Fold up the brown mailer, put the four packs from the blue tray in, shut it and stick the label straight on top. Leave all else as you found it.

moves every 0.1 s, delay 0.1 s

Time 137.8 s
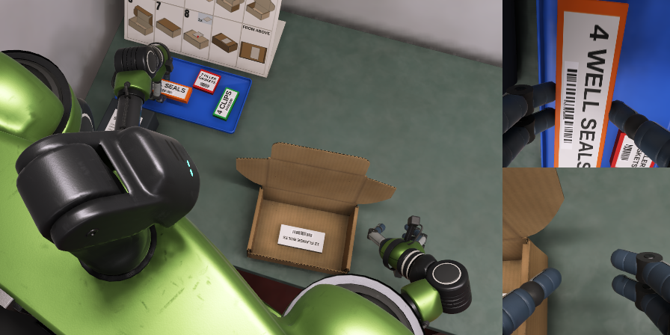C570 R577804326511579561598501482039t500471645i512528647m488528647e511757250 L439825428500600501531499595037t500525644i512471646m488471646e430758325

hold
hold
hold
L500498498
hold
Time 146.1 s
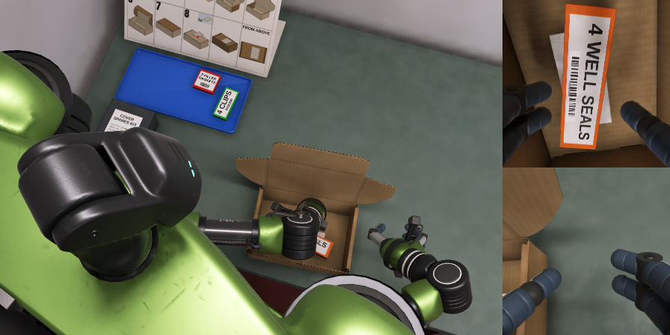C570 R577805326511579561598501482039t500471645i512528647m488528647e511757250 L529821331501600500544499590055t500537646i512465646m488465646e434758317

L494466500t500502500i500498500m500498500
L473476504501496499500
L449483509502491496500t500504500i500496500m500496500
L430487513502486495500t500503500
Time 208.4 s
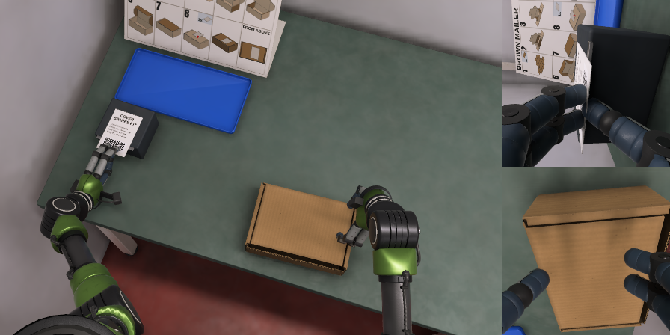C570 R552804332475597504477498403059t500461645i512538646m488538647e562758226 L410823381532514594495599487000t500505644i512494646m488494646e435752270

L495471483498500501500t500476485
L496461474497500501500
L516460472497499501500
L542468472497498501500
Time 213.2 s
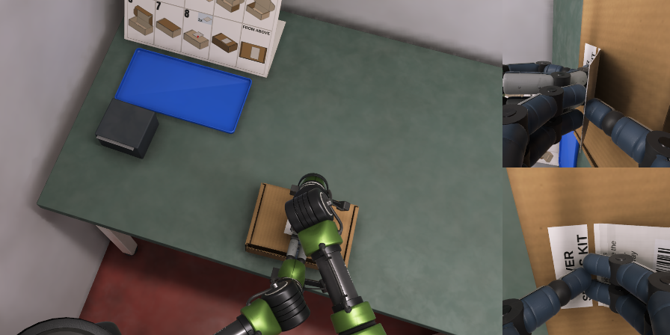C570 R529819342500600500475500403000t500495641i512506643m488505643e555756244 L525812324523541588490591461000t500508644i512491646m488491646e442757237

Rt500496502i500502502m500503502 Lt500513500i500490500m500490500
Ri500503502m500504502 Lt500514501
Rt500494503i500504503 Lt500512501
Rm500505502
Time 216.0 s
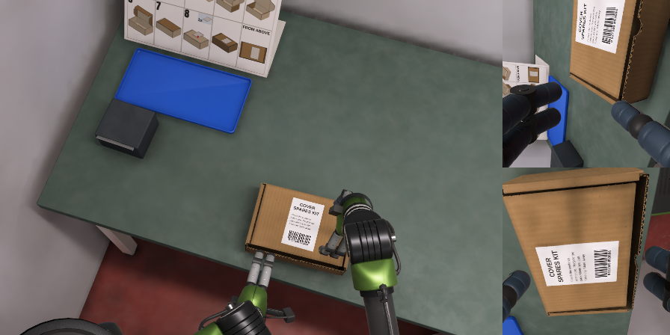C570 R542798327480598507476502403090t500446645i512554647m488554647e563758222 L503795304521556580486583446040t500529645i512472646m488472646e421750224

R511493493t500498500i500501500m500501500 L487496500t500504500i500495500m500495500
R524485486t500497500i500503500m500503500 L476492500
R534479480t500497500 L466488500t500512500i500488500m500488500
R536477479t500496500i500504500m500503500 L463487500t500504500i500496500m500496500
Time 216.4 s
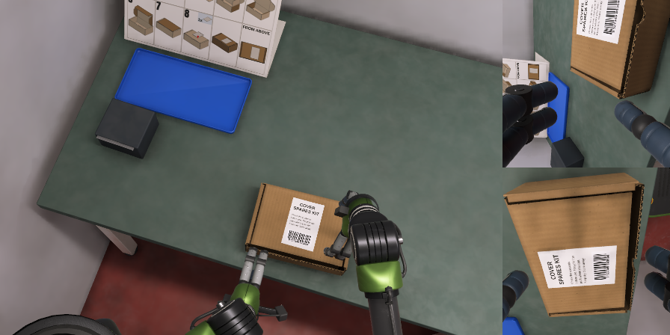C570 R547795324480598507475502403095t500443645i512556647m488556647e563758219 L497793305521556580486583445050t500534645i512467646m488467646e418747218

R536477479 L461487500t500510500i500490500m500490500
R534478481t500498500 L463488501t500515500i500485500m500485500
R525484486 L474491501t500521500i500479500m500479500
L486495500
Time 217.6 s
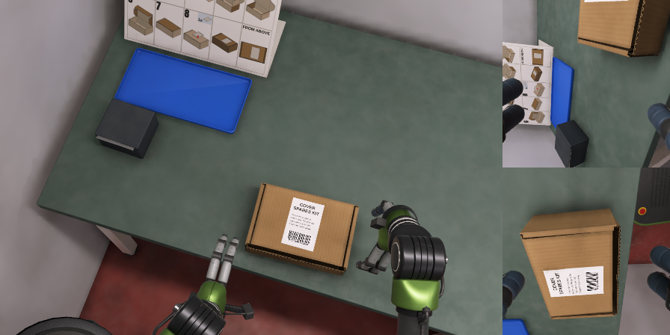C570 R560787318480598507475502403099t500441645i512558647m488557647e562757214 L484789305521556580486583446099t500559645i512442647m488442647e420742203

hold
hold
hold
hold
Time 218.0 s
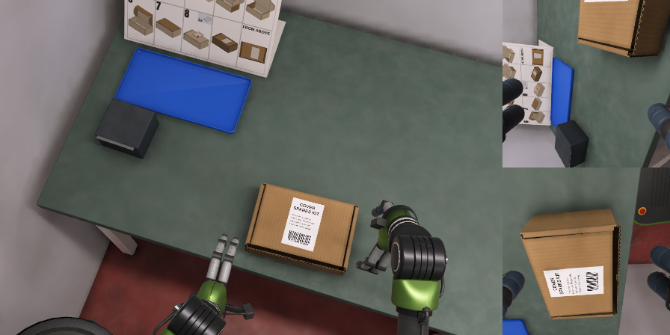C570 R560787318480598507475502403099t500441645i512558647m488557647e562757214 L484789305521556580486583446099t500559645i512442647m488442647e420742203

done
